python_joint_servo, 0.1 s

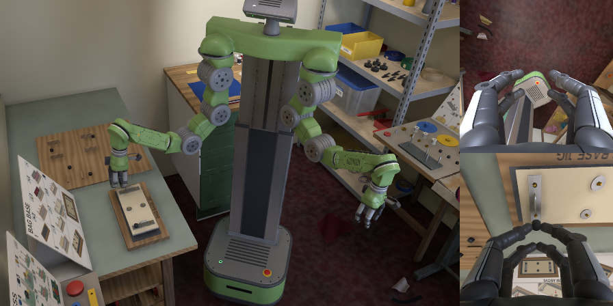R joints 44 -2 39 86 118 149 35, 398 -512 922, 11 -14 -98, 77 64 0, 11, tips 18 -13 147, 18 14 146, -18 6 144, -18 -7 144. L joints 48 -27 80 64 111 159 -150, 326 471 945, 0 0 -100, 85 -52 0, 40, tips 18 28 147, 18 -28 146, -18 -28 146, -18 28 146. Torso joints 727. Base. Camera 1499 196 2031, -78 -17 -60, -25 97 4
right.servo_j([0.771, -0.027, 0.678, 1.497, 2.063, 2.593, 0.604])
right.gripper.move(0.011)
right.move_thumb(0.018, -0.013, 0.147)
right.move_index(0.018, 0.014, 0.146)
right.move_middle(-0.018, 0.006, 0.144)
right.move_ring(-0.018, -0.007, 0.144)
left.servo_j([0.845, -0.479, 1.395, 1.125, 1.929, 2.776, -2.611])
left.gripper.move(0.040)
left.move_thumb(0.018, 0.028, 0.147)
left.move_index(0.018, -0.028, 0.146)
left.move_middle(-0.018, -0.028, 0.146)
left.move_ring(-0.018, 0.028, 0.146)
torso.move(0.727)
base.move(0.000, 0.000, 0.000)

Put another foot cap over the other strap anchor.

right.servo_j([0.773, -0.022, 0.664, 1.501, 2.074, 2.580, 0.615])
right.gripper.move(0.000)
right.move_thumb(0.018, -0.006, 0.144)
right.move_index(0.018, 0.003, 0.142)
right.move_middle(-0.018, 0.002, 0.143)
right.move_ring(-0.018, -0.003, 0.143)
